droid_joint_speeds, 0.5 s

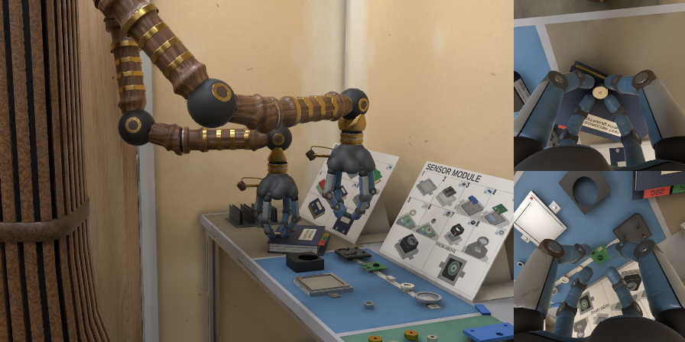R joints 20 37 -59 72 32 -93 11, 719 -88 159, -1 1 -100, 92 39 0, 40, tips 0 -30 179, 30 0 179, 0 29 178, -30 0 179. L joints -87 12 84 90 -12 -92 -30, 540 114 51, -1 0 -100, -84 54 1, 31, tips 0 25 179, 25 0 178, 0 -25 178, -26 0 178. Torso joints 682. Base. Camera 419 -1686 525, 3 99 -16, 100 -3 0

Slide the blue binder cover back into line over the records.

[0.00, 0.00, 0.00, 0.00, 0.00, 0.00, 0.00, 0.80, 0.000, 0.000, 0.000, 0.000, 0.000, 0.000, 0.000, 0.000, 0.000, 0.000, 0.000, 0.000, 0.00, -0.01, -0.01, 0.06, 0.01, -0.06, -0.01, 0.82, 0.000, 0.004, 0.000, 0.003, 0.000, 0.000, -0.001, -0.005, 0.000, -0.004, 0.000, 0.000, 0.000, 0.000, 0.000, 0.000]
